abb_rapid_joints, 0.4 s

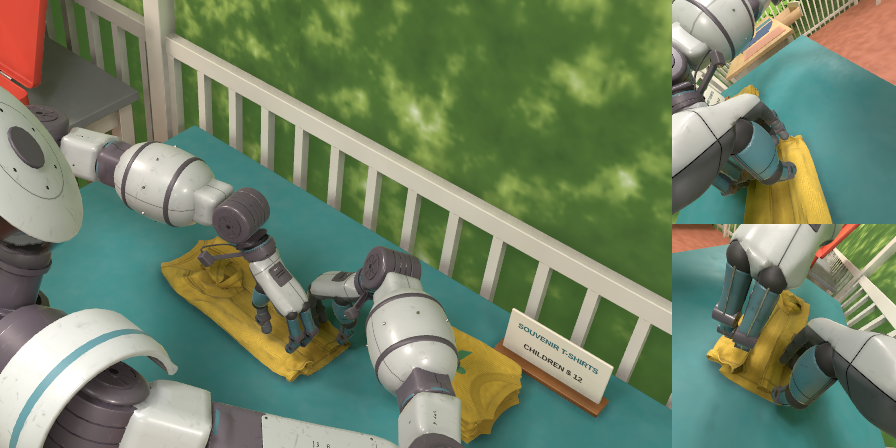R joints 86 46 -69 99 93 -62 -43, 679 -108 44, 0 -1 -100, 6 100 -1, 44, tips 21 26 153, 30 90 154, 6 90 155. L joints 98 37 -86 114 80 -53 -11, 573 -70 81, 0 0 -100, -7 100 1, 43, tips 21 -26 153, 30 -90 155, 6 -90 155. Torso joints 445. Base. Camera -318 -859 1414, 60 45 -66, 65 -76 6
T_ROB_R: MoveAbsJ [85.5,46.4,-69.3,99.5,93.3,-62.4,-43.4], vmax, fine, tool0;
T_ROB_R: g_MoveTo 44.1;
T_ROB_R: Set_thumb [21.5,25.7,153.2];
T_ROB_R: Set_index [29.8,90.3,154.5];
T_ROB_R: Set_middle [5.5,90.2,154.9];
T_ROB_L: MoveAbsJ [98.1,36.7,-86.3,114.1,80.3,-53.1,-11.4], vmax, fine, tool0;
T_ROB_L: g_MoveTo 43.5;
T_ROB_L: Set_thumb [21.1,-26.2,153.4];
T_ROB_L: Set_index [30.0,-90.3,154.9];
T_ROB_L: Set_middle [5.6,-89.9,154.9];
Set_torso [444.7];
Set_base [0.0,0.0,0.0];

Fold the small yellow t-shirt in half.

T_ROB_R: MoveAbsJ [85.3,46.3,-69.4,99.3,93.2,-62.3,-43.6], vmax, fine, tool0;
T_ROB_R: g_MoveTo 44.4;
T_ROB_R: Set_thumb [21.6,25.4,153.2];
T_ROB_R: Set_index [29.7,89.9,154.4];
T_ROB_R: Set_middle [5.6,89.8,154.8];
T_ROB_L: MoveAbsJ [96.9,33.8,-86.9,110.5,82.4,-53.0,-17.6], vmax, fine, tool0;
T_ROB_L: g_MoveTo 43.7;
T_ROB_L: Set_thumb [21.3,-26.5,153.4];
T_ROB_L: Set_index [29.9,-90.4,154.9];
T_ROB_L: Set_middle [5.6,-89.4,154.9];
